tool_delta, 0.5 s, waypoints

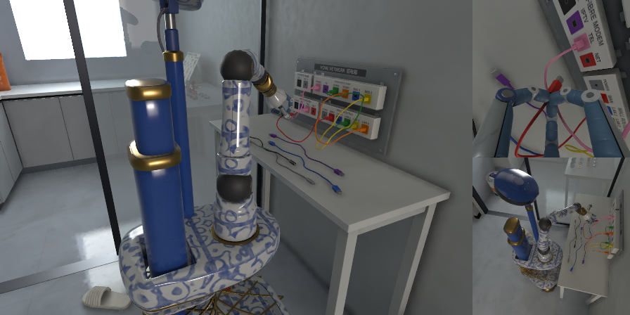R 224 324 1253, 57 72 39, 76 -30 -57, 1, tips 0 -10 133, 4 2 131, -9 6 133. Base. Camera 443, 0 39 92, 100 1 0

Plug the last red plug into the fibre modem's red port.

R543534553476503521499t500509494i491495493m511493491 B500500500
